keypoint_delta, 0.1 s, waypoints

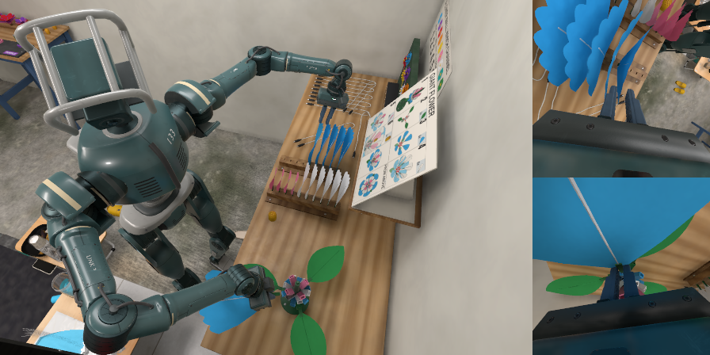R -18 958 253, 36 93 8, -20 0 98, 9. L 206 829 886, -22 96 -19, -97 -20 13, 17. Base. Camera 1877, -3 81 59, 100 3 0

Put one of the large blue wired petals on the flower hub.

R505502502497500507501500489 L498505499501500500501500500 B500500500
